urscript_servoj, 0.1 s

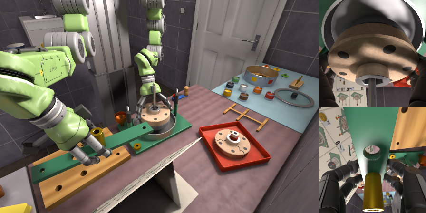R joints 30 20 70 16 85 -151 -133, 554 -363 244, 4 39 -92, -99 10 0, 26, tips 18 -23 146, 18 20 145, -18 27 146, -18 -26 146. L joints -47 -31 44 97 133 106 85, 383 -41 95, 42 -12 -90, 27 96 0, 126, tips 18 80 142, 18 -80 142, -18 -81 142, -18 81 142. Torso joints 814. Base. Camera 868 -422 590, -61 52 -59, 64 77 1
servoj([0.5152, 0.3518, 1.2206, 0.2759, 1.4905, -2.6304, -2.3278]) # right
rq_move(201) # right
set_thumb([0.018, -0.023, 0.146]) # right
set_index([0.018, 0.020, 0.145]) # right
set_middle([-0.018, 0.027, 0.146]) # right
set_ring([-0.018, -0.026, 0.146]) # right
servoj([-0.8152, -0.5435, 0.7669, 1.6999, 2.3277, 1.8543, 1.4859]) # left
rq_move(0) # left
set_thumb([0.018, 0.080, 0.142]) # left
set_index([0.018, -0.080, 0.142]) # left
set_middle([-0.018, -0.081, 0.142]) # left
set_ring([-0.018, 0.081, 0.142]) # left
set_torso([0.814])
set_base([0.000, 0.000, 0.0000])

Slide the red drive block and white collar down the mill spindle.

servoj([0.5174, 0.3534, 1.2352, 0.2634, 1.5015, -2.6393, -2.3201]) # right
rq_move(233) # right
set_thumb([0.018, -0.012, 0.143]) # right
set_index([0.018, 0.004, 0.139]) # right
set_middle([-0.018, -0.003, 0.133]) # right
set_ring([-0.018, 0.004, 0.132]) # right
servoj([-0.8161, -0.5480, 0.7673, 1.7045, 2.3273, 1.8543, 1.4867]) # left
rq_move(1) # left
set_thumb([0.018, 0.082, 0.141]) # left
set_middle([-0.018, -0.082, 0.141]) # left
set_ring([-0.018, 0.082, 0.141]) # left
set_base([0.000, 0.000, 0.0001])
